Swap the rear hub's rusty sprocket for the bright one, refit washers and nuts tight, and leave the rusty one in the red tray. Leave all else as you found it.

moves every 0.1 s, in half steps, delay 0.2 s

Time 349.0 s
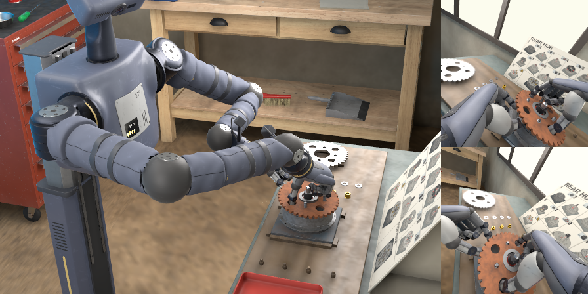C528 R546716584490598518587500549052t515501624i515593625m507543574r490540566l478539559e469657512 L537718601542550424412500452010t515471625i515436625m506456575r490460566l479461559e513702702

Rt500507500i501493500m499500500r500501500l501500500
Rt501521499i502479499m500500498r500501498l501500498
Rt502534495i503466495m500500497r500500497l501500497 Li500499500
Rt502537494i503463494
Rt501537494i503463494m500500497r500500497l500500498
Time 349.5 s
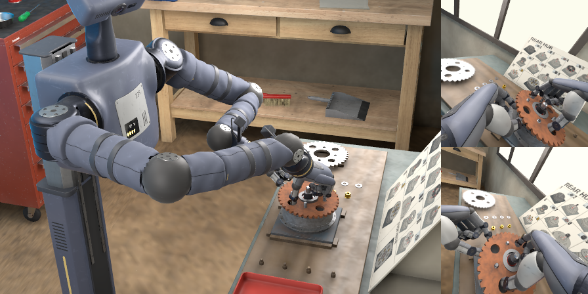C528 R546716584490598518587500549045t516506625i515588626m506544572r490541564l479540557e469657512 L537718601542550424412500452010t515471624i515436625m506456575r490460566l479461559e513702701

Rm500500497r500500497l500500498
Rm500500497l500500498
Rm500500497r500500497l500501498 Li500501500
hold
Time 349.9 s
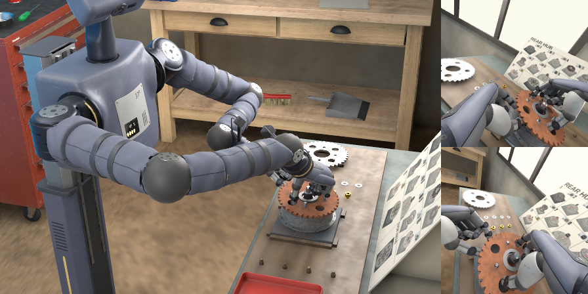C528 R546716584490598518587500549045t515506625i514588626m506544568r490540560l479540555e469657512 L537718601542550424412500452010t515471624i515435625m506456575r490460566l479461559e513702701

Rm500500497r500501497l500501498
R500498500497500499500
R500494500494500496500
R499490503489500494500m500501498r499501499l500501499
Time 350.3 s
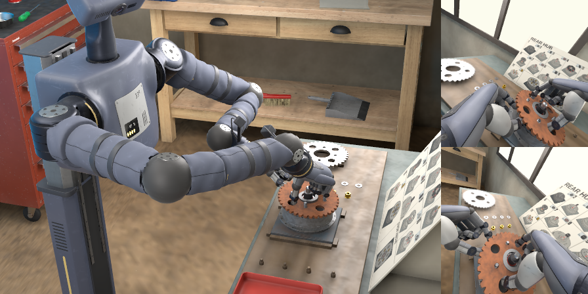C528 R546716584490598517587500549045t515506625i515588626m506544564r490541557l478541552e469656512 L537718601542550424412500452010t515471624i515436625m506456575r490460566l479461559e513702701

R499486503486500493500
R499480503488500492500 Lt501500501
R499476503r500501499 Lt499500500
R498478501 Li500499500
